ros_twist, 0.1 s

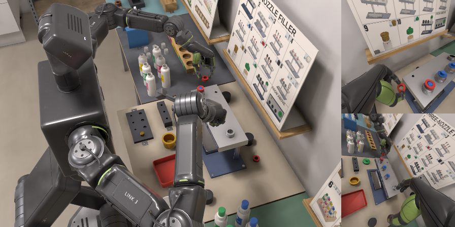R 371 -158 317, -1 -1 -100, 76 65 -1, 72, tips 15 3 125, 24 90 126, 6 90 126, -10 40 66, -22 39 59. L 495 184 197, -10 -49 -87, -98 22 -1, 10, tips 16 -28 124, 16 -63 125, 6 -45 64, -10 -43 56, -22 -42 51. Base. Camera 126 -814 1151, 15 66 -74, 96 -27 -5

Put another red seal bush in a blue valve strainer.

right_twist: {linear: {x: 0.000, y: 0.000, z: 0.000}, angular: {x: 0.00, y: 0.00, z: 0.00}}
right_gripper: {position: 0.072}
right_thumb: {thumb_x: 0.000, thumb_y: 0.000, thumb_z: 0.000}
right_index: {index_x: 0.000, index_y: 0.000, index_z: 0.000}
right_middle: {middle_x: 0.000, middle_y: 0.000, middle_z: 0.000}
right_ring: {ring_x: 0.000, ring_y: 0.000, ring_z: 0.000}
right_little: {little_x: 0.000, little_y: 0.000, little_z: 0.000}
left_twist: {linear: {x: -0.039, y: -0.201, z: 0.126}, angular: {x: 0.00, y: 0.00, z: 0.00}}
left_gripper: {position: 0.000}
left_thumb: {thumb_x: 0.000, thumb_y: 0.000, thumb_z: 0.000}
left_index: {index_x: 0.000, index_y: 0.000, index_z: 0.000}
left_middle: {middle_x: 0.000, middle_y: 0.000, middle_z: 0.000}
left_ring: {ring_x: 0.000, ring_y: 0.000, ring_z: 0.000}
left_little: {little_x: 0.000, little_y: 0.000, little_z: 0.000}
cmd_vel: {linear: {x: 0.000, y: 0.000}, angular: {z: 0.00}}
